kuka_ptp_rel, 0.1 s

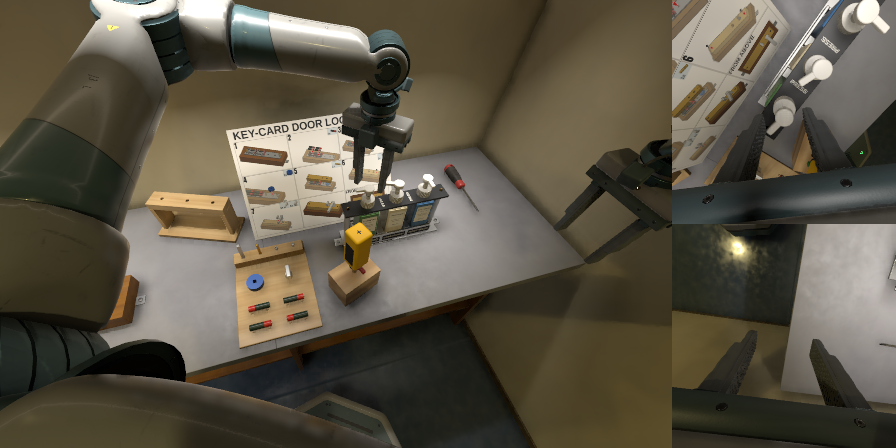R joints 89 55 -85 110 -89 94 -69, 569 -319 219, 0 0 -100, 84 55 0, 68. L joints 100 27 -102 99 98 -81 -122, 607 100 214, 0 0 -100, -21 -98 0, 48. Torso joints 762. Base. Camera 128 23 661, 59 20 -78, 31 -95 0

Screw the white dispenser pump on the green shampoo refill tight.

R: PTP_REL {A1 -0.05, A2 0.01, A3 -0.02, A4 0.01, A5 -0.04, A6 -0.05, A7 0.00}
L: PTP_REL {A1 0.50, A2 -0.11, A3 -0.82, A4 -0.06, A5 0.41, A6 0.61, A7 11.11}
